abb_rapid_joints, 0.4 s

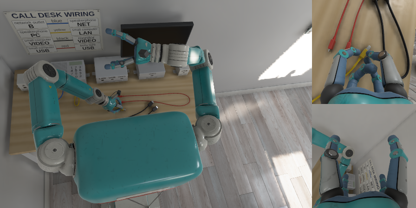R joints 84 31 -20 128 66 -64 134, 305 51 630, 26 96 -7, 96 -27 -4, 126, tips 0 -73 123, 72 0 123, 0 72 123, -72 0 123. L joints 92 28 -127 102 -4 -2 -122, 371 21 31, -1 -59 -81, -49 -70 52, 0, tips 0 15 123, 20 0 123, 0 17 79, -8 0 123. Torso joints 483. Base. Camera -165 91 1196, 40 -22 -89, -21 -97 15
T_ROB_R: MoveAbsJ [84.0,30.5,-20.0,128.0,66.3,-64.3,133.9], vmax, fine, tool0;
T_ROB_R: g_MoveTo 126.1;
T_ROB_R: Set_thumb [0.0,-72.6,123.2];
T_ROB_R: Set_index [72.4,0.0,123.3];
T_ROB_R: Set_middle [0.0,72.4,123.3];
T_ROB_R: Set_ring [-72.4,0.0,123.3];
T_ROB_L: MoveAbsJ [91.6,28.5,-127.3,101.6,-4.0,-1.8,-121.6], vmax, fine, tool0;
T_ROB_L: g_MoveTo 0.0;
T_ROB_L: Set_thumb [0.0,15.4,123.4];
T_ROB_L: Set_index [20.2,0.0,123.0];
T_ROB_L: Set_middle [0.0,17.1,79.0];
T_ROB_L: Set_ring [-8.5,0.0,123.3];
Set_torso [482.5];
Set_base [0.0,0.0,0.0];

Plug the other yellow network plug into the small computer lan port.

T_ROB_L: MoveAbsJ [83.1,31.9,-122.3,101.7,-10.3,-6.4,-126.2], vmax, fine, tool0;
T_ROB_L: Set_thumb [0.0,15.1,123.5];
T_ROB_L: Set_index [20.0,0.0,123.0];
T_ROB_L: Set_middle [0.0,16.8,78.7];
T_ROB_L: Set_ring [-8.7,0.0,123.1];
Set_base [0.2,0.0,0.0];
